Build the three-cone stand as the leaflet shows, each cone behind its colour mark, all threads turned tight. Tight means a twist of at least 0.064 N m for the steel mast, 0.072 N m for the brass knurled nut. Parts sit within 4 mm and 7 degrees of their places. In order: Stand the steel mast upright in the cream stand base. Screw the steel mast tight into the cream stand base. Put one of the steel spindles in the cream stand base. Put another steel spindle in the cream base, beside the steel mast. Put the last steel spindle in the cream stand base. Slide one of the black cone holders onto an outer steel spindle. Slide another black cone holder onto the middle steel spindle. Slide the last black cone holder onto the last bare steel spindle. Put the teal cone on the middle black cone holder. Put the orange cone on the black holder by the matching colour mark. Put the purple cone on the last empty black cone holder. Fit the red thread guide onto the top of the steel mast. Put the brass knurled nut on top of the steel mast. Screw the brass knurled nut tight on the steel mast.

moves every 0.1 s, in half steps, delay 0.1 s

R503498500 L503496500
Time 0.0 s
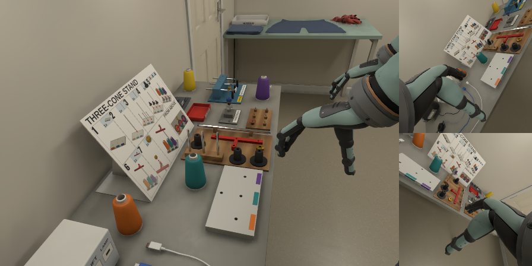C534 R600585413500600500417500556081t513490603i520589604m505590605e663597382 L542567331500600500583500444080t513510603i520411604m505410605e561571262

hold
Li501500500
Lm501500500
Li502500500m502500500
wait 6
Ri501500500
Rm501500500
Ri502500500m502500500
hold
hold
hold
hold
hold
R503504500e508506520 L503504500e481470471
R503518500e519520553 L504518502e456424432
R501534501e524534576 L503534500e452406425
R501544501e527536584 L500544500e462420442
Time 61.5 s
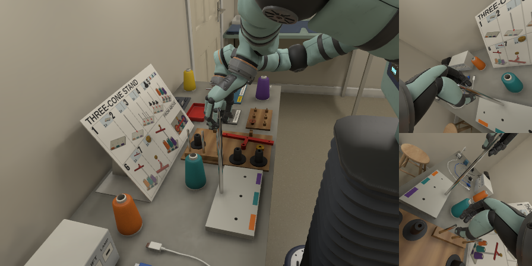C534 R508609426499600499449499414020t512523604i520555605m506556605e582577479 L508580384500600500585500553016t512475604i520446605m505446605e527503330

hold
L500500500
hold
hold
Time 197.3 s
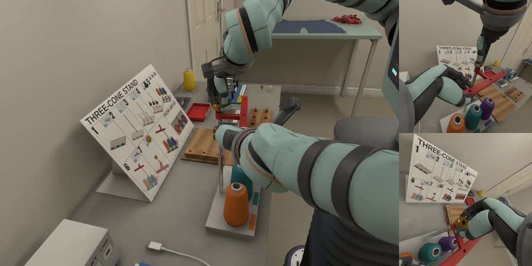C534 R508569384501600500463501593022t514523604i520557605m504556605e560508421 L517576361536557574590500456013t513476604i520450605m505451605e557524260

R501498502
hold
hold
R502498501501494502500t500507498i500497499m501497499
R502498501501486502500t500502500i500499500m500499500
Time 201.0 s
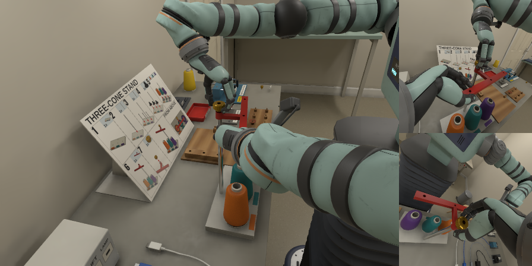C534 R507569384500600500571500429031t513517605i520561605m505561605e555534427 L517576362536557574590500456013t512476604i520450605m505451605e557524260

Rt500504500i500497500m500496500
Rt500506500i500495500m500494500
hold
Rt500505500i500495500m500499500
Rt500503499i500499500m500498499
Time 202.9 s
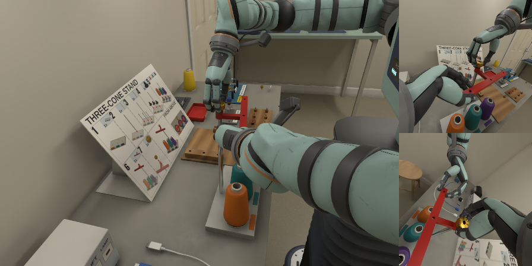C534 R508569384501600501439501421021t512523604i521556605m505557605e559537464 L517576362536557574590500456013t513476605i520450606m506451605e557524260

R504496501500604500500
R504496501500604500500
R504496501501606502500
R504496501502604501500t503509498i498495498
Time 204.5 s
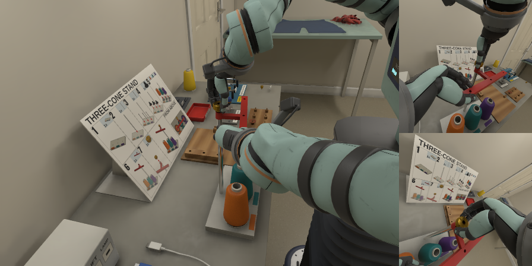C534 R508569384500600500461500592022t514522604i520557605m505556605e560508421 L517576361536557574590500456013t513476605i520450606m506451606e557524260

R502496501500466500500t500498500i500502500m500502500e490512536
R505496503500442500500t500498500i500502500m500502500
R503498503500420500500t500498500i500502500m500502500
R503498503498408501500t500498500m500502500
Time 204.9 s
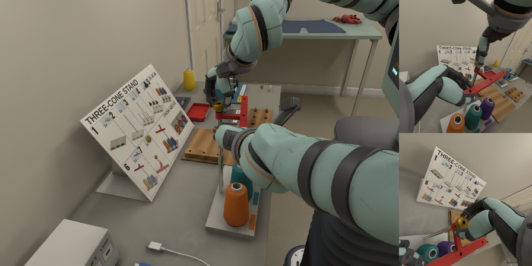C534 R508569384501600500437500578026t514520604i520559605m504559606e558509430 L517576361536557574590500456013t513476605i520450606m506451606e557524261

R505498503498404501500t500498500
R503498503498402501500
R502496501498402501500t499499500m501501499
R502498501500402500500
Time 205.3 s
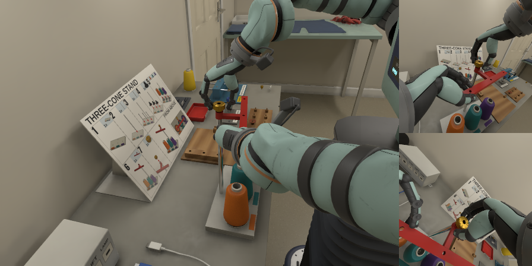C534 R508569384501600500401501517030t513518604i520561605m504560606e557520451 L517576361536557574590500456013t513476605i520450606m506451606e557524260

R502498501500404500500m501501500
R502498501498404501500
R503498503498404501500e506564521
R501498504500404500500
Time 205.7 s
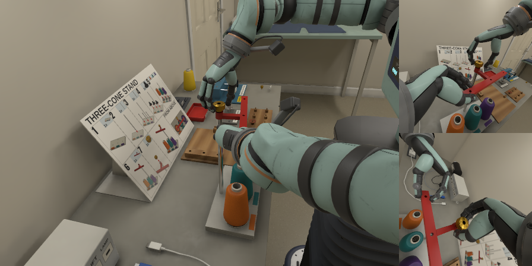C534 R508569384500600500416500446031t513518604i520561605m505562605e559534464 L517576361536557574590500456013t513476605i520450606m506451606e557524260

R501498502500402500500
R502498499498402501500
R502498499498402501500
R502498501500402500500
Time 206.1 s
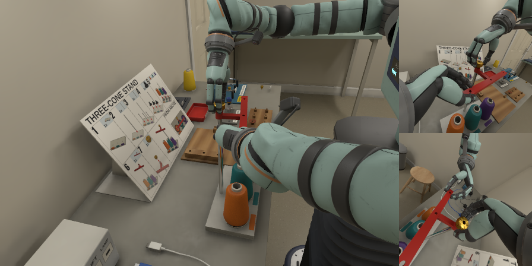C534 R508569384500600500474500403031t513518604i520561605m506562605e558543460 L517576362536557574590500456013t513476605i520450606m506451605e557524260

R504498501501402502500
R504496499501408502500
R504496499501416502500
R504496501501432502500
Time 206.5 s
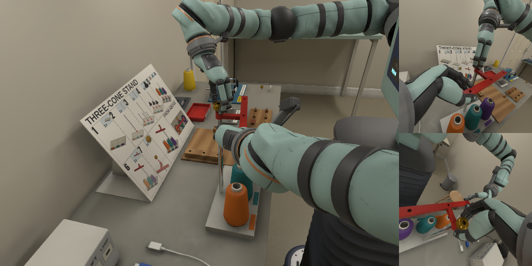C534 R508569384501600499545499411031t513518604i520561605m506562605e554540442 L517576361536557574590500456013t513476605i520450606m506451605e557524260

R505496503502462501500
hold
hold
Lt500493498
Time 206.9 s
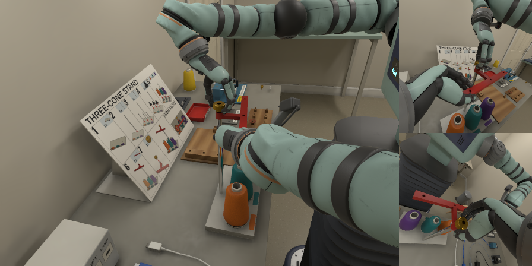C534 R508569384501600499571499430031t513518604i520561605m506562605e555534427 L517576361536557574590500456013t513476605i520450606m506451606e557524260

hold
R504498501500500500500t500503500i500497500m500496500
Rt500504500i500496500m500495500 Li500504498
Rt500504500m500495500
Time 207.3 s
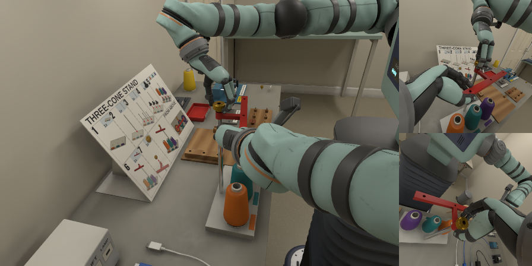C534 R507569384501600500571499429030t513518604i520560605m506561605e555534426 L517576361536557574590500456013t513476605i520450606m506451606e557524260

Rt500504500i500499500m500495500
Rt500499500i500501500m500495500
Rt500502500i500499500m500498499
Rt501506498i500497499m500497498
hold
R505496503500510500500t500504499i500498500m500498499
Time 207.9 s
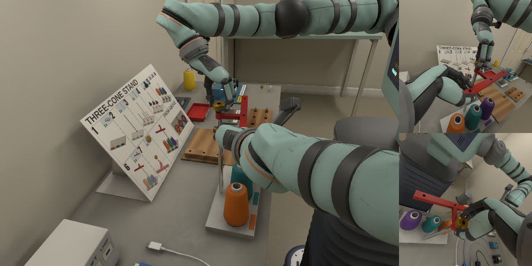C534 R507569384501600500571499429023t513521604i520558605m506556605e555533426 L517576361536557574590500456012t513476605i521451605m506450606e557524260

R507496502500542500500t500504499m500497499
R507496504500570500500t500505499i499497500 Lm499503498
R506496506500588500500t501507499m499497499 Lt501493498i499504499m499504498
R505496503498598501500t502508498i499497499m499496498
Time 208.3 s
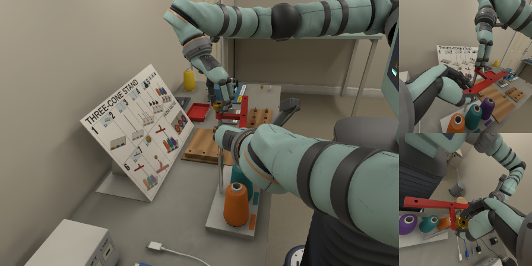C534 R508569384501600500548500412023t512522604i520557605m506556605e554539441 L517576361536557574590500456012t513476605i521451605m505450605e557524260

R505498503498602501500t502509498i499496499m500495498
R505496503498604501500
R504496501498604501500
R506496500498604501500i500495499e510464533
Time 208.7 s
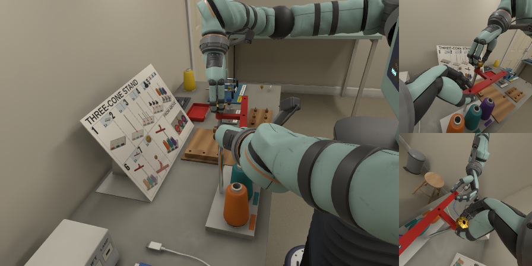C534 R508569384500600501474501403022t512523604i519558605m505557605e558542460 L517576362536557574590500456012t513476604i520451605m505451605e557524260

R506496500498604501500
R506496498500604500500
R506496498500604500500
R504496499500604500500
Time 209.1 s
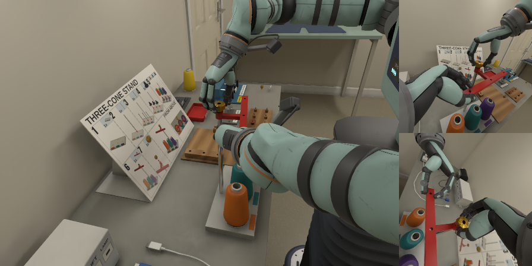C534 R508569384501600500413501450022t512523604i520558605m506557605e559531463 L517576362536557574590500456012t513476604i520452605m505451605e557524260

R504496499500604500500
R504496499500604500500
R504496499502604501500
R502496499502604501500
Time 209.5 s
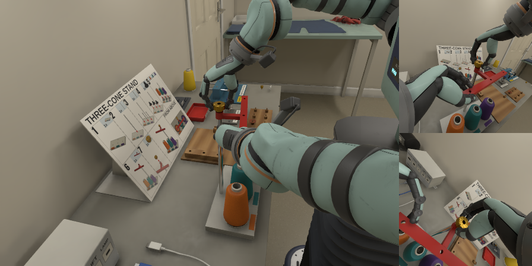C534 R508569384501600499403502526022t512523604i520558605m506557605e557517449 L517576362536557574590500456012t513476604i520452605m505451605e557524260

R502496501502606499500t503508499
R502496501502604499500e514486389
R502494499502572501500
R502496499501530502500
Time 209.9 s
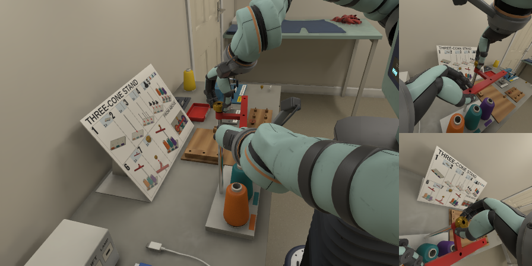C534 R508569384501600499451501587022t513522604i520557605m506556605e560508425 L517576361536557574590500456012t513476604i520451605m505451605e557524261

hold
hold
hold
hold
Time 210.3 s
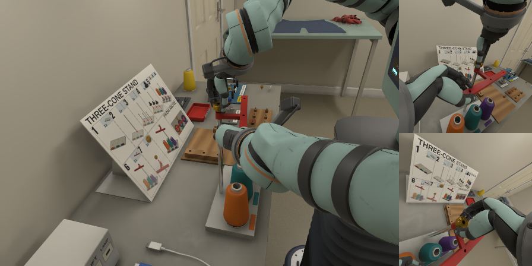C534 R508569384500600499462501593022t513523604i520557605m506556605e560508421 L517576362536557574590500456012t513476604i520452605m505451605e557524261

R502496501500494500500t501506498i499497499m500497499
R502496501500486500500t500501500i500499500m500499500
R502496501500474500500t500499500i500501500m500501500e492510528
R502496501500460500500t500498500i500501500m500502500
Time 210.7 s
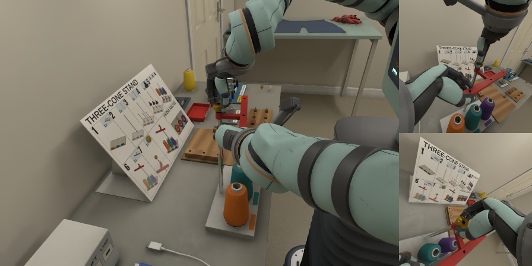C534 R508569384500600499455501589023t513522604i520558605m506557605e560508422 L517576361536557574590500456012t513476604i520451605m505451605e557524260

R502498501500436500500t500498500i500502500m500502500
R505498503500416500500t500497500i500503500m500503500
R505498503498406501500i500502500
R503496503498404501500t500498500
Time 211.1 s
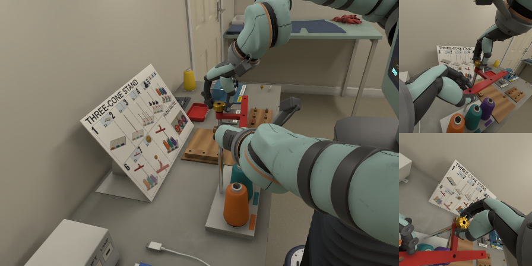C534 R508569384501600500416501554028t513519605i520561605m506560605e558512437 L517576361536557574590500456012t513476604i520451605m505451605e557524260

R503496503498404501500
R502498501498404501500t500499500
R502500501500402500500
R501498504500402500500
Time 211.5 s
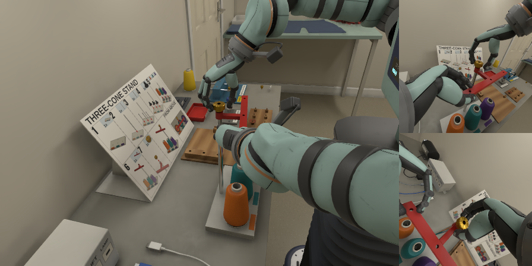C534 R508569384501600500401501484030t513518604i520561605m506561605e557525456 L517576362536557574590500456012t513476604i520452605m505451605e557524260

R501498504498404501500
R502500501498404501500e503560511
R502498501498402501500
R501498502498402501500
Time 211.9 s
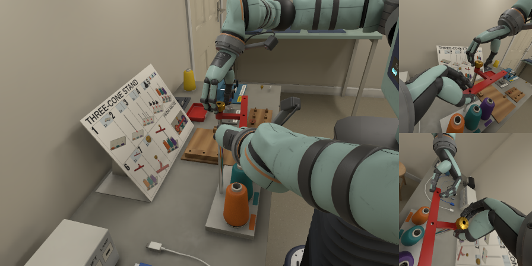C534 R508569384500600500438500422031t513518605i520561605m506561605e559538464 L517576362536557574590500456012t513476604i520452605m505451605e557524260

R501498502500404500500
R502498501500402500500
R504498501501402502500
R504496499499404502500
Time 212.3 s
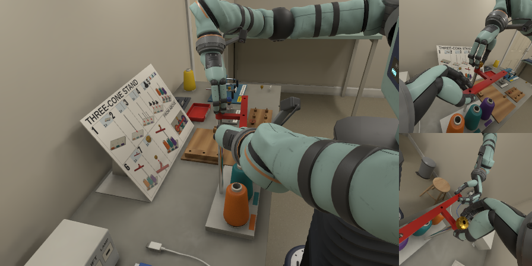C534 R508569384501600500507500400031t513518605i520561605m506561605e557543456 L517576362536557574590500456012t513476604i520452605m505451605e557524260

R504496499500410500500
R502498501501418502500
R504496501501440502500
R506496500502472501500
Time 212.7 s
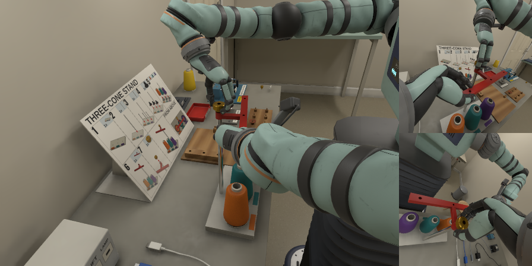C534 R507569384501600498566498425031t513518605i520561605m506561605e554537434 L517576361536557574590500456012t513476604i520452605m505451605e557524260

R505496503
hold
Lt500492498i499504499
Rt500505500i500495500m500495500
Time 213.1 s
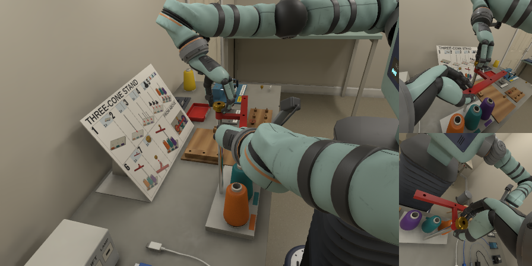C534 R507569384501600499571499430031t513518605i520561605m506561605e555534426 L517576362536557574590500456012t513476604i520452605m505451605e557524260

hold
Rt500505500i500495500m500495500
Rt500499500m499500500
Rt500504499m500498499
Rt500508498i499497499m500496499
Rt501512497i499495498m500495498
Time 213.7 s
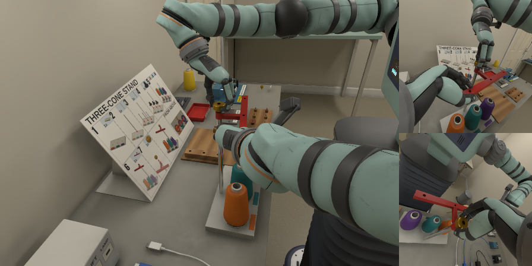C534 R507569384500600500571499429023t513521604i520557606m506557605e555534426 L517576361536557574590500456012t512476604i520452605m505451605e557524260

hold
R505496503500518500500i499494499m500494498
R505496503500552500500
R506498505500576500500
R506498505498592501500 Lt501491498i498505498m500505498
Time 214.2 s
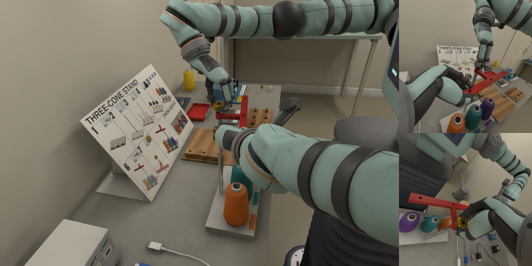C534 R507569384500600500557500418022t513522604i520556605m506556605e554537436 L517576361536557574590500456012t512476604i520452605m505451605e557524260

R505498503498600501500 Lt501493499i499504499
R505498503500604500500
R505496503500604500500 Lt501492498m500504498
R504496501498604501500
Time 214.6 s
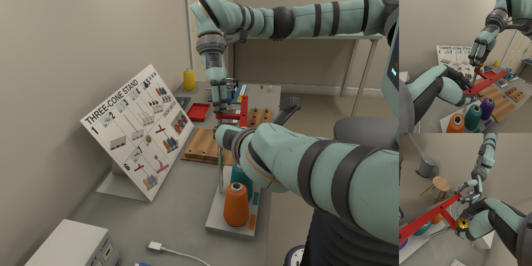C534 R508569384500600501487501401022t512522604i520556605m506557605e557542458 L517576362536557574590500456012t512476605i520452605m505451605e557524260

R504498501498604501500e508464527
R504498501498604501500
R504498501500604500500
R504496501500604500500
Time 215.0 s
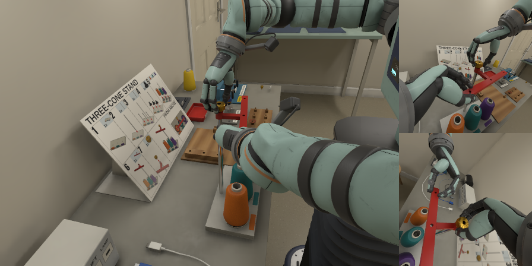C534 R508569384501600500421500439021t512522604i520556605m506557605e559534464 L517576362536557574590500456012t512476605i520452605m505451605e557524260

R504496501500604500500
R504498501500604500500
R504498501502604499500
R504496501502606499500
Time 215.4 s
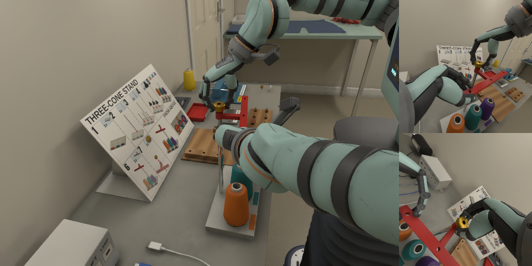C534 R508569384501600499401501512021t512523604i520556606m506557605e557519452 L517576362536557574590500456012t512476605i520452605m505451605e557524260

R502496499502604501500
R502496499504604501500
R502496501502598499500e514492393
R502496501501560502500
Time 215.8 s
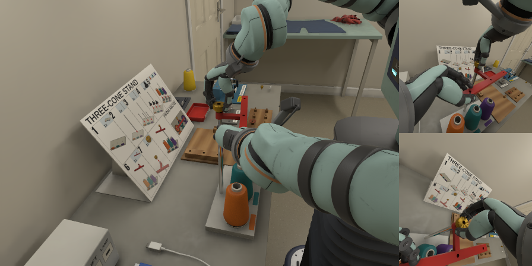C534 R508569384501600499439501579021t512522604i520556606m506556605e559508429 L517576361536557574590500456012t512476605i520452605m505451605e557524260

R504496501501522502500 Lt502491498
Lt502490497i498505498m500505498
Lt502491498m500504499
R502496501500498500500t502508499i499496499m499496499 Lt501492498i499503499
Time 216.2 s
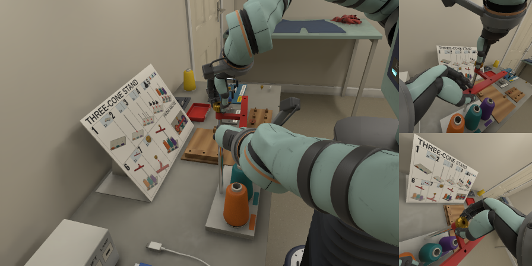C534 R508569384500600499463501593021t513522604i520556606m506556605e560508421 L517576362536557574590500456011t513476605i520452605m505451605e557524260

R502496501500494500500t500503500i500499500m500499500 L498496501498504501500
R504496501500486500500t500499500i500501500m500501500 L494492500498510501500
R502498501500474500500i500501500m501501500e491510526 L494490500500512500500
R502498501500460500500t500498500i500502500m500502500 L494492500500512500500e494522500
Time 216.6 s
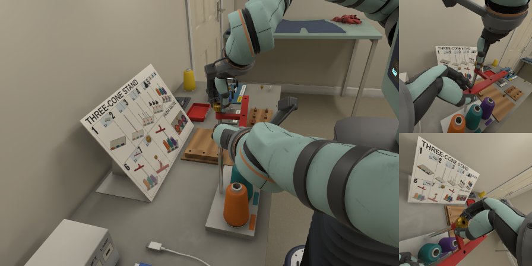C534 R508569384500600500458500591023t513522605i520558606m505557605e560508422 L516575361538558572588500453012t512476605i520452605m505451605e556525261

R503498503500436500500t500498500i500502500m500502500 L496494501500508500500
R505498503500416500500t500497500i500503500m500503500
R505496503498406501500t500498500m500502500
R503496503498404501500
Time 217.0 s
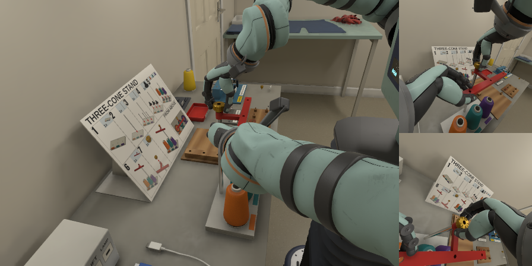C534 R508569384501600500421500562028t513519604i520560606m506560605e558512437 L515575361543557570585500448011t513476605i520452605m505451605e556528261

R503496503498404501500t500499500
R502498501500404500500
R501500502500402500500
R501500504498404501500
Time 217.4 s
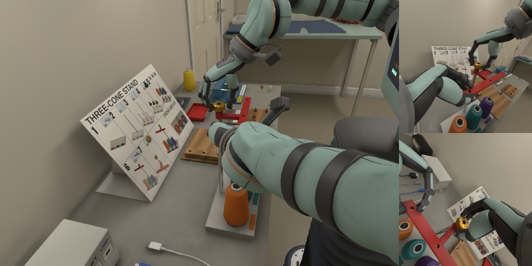C534 R508569384501600500400501493031t513518604i520561606m506561605e557525456 L515575361543557570585500448011t513476605i520452605m505451605e556528261

R503498503498404501500
R502498501498402499500e506560513
R501498502499402498500
R501500502500402500500
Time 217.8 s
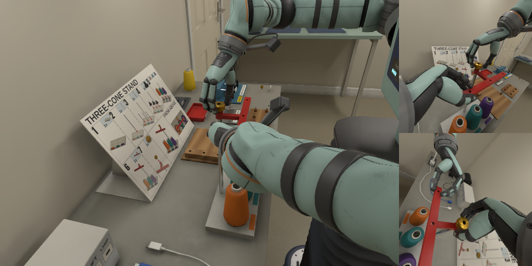C534 R508569384501600500431500428031t513518604i520561606m506561605e559538464 L515575361543557570585500448011t513476605i520452605m505451605e556528261

R502500501498402501500
R502498501498404501500
R502496501501404502500
R502496499501404502500
